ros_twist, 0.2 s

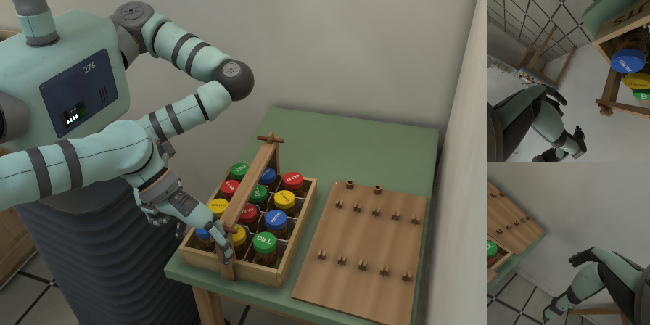R 508 -171 1069, -1 0 -100, 100 0 -1, 81, tips 13 -10 103, 18 89 104, 3 90 105. L 365 -77 1022, 100 9 2, -9 86 50, 36, tips 12 -6 96, 12 -73 96, 6 -37 62. Base. Camera 860 -534 1624, -45 65 -62, 86 51 -9

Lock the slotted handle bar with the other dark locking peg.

right_twist: {linear: {x: -0.002, y: -0.001, z: 0.001}, angular: {x: 0.00, y: 0.00, z: 0.00}}
right_gripper: {position: 0.081}
right_thumb: {thumb_x: 0.000, thumb_y: 0.000, thumb_z: 0.000}
right_index: {index_x: 0.000, index_y: 0.000, index_z: 0.000}
right_middle: {middle_x: 0.000, middle_y: 0.000, middle_z: 0.000}
left_twist: {linear: {x: -0.049, y: -0.010, z: -0.015}, angular: {x: 0.00, y: 0.00, z: 0.00}}
left_gripper: {position: 0.038}
left_thumb: {thumb_x: 0.000, thumb_y: 0.000, thumb_z: 0.000}
left_index: {index_x: 0.000, index_y: 0.000, index_z: 0.000}
left_middle: {middle_x: 0.000, middle_y: 0.000, middle_z: 0.000}
cmd_vel: {linear: {x: 0.000, y: 0.000}, angular: {z: 0.00}}
